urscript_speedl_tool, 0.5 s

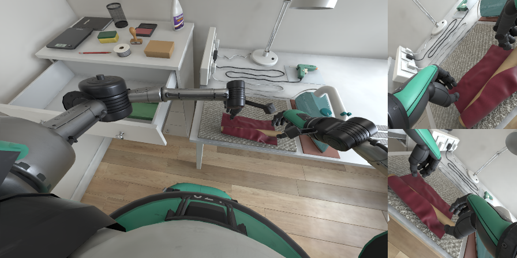R 318 451 246, -1 100 6, -2 -6 100, 36, tips 15 21 124, 22 72 126, 4 72 125, -13 73 122, -27 75 109. L 162 469 333, -3 100 -5, -43 -6 -90, 15, tips 15 -30 124, 21 -60 125, 4 -60 125, -13 -57 122, -28 -64 109. Base. Camera 533, -2 87 49, 100 2 0

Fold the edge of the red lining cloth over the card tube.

speedl(in_tool([-0.002, 0.013, 0.020, 0.01, 0.00, 0.00]), a=5) # right
rq_move(161) # right
set_thumb([0.000, 0.000, 0.000]) # right
set_index([-0.002, 0.000, 0.000]) # right
set_middle([0.000, 0.000, 0.000]) # right
set_ring([0.000, 0.000, 0.000]) # right
set_little([0.000, 0.000, 0.000]) # right
speedl(in_tool([0.010, -0.004, 0.028, 0.00, 0.00, 0.00]), a=5) # left
rq_move(255) # left
set_thumb([0.001, -0.015, 0.000]) # left
set_index([0.000, 0.014, 0.000]) # left
set_middle([0.000, 0.015, 0.000]) # left
set_ring([0.000, 0.006, 0.000]) # left
set_little([0.000, 0.018, 0.000]) # left
set_base([0.000, 0.000, 0.000])
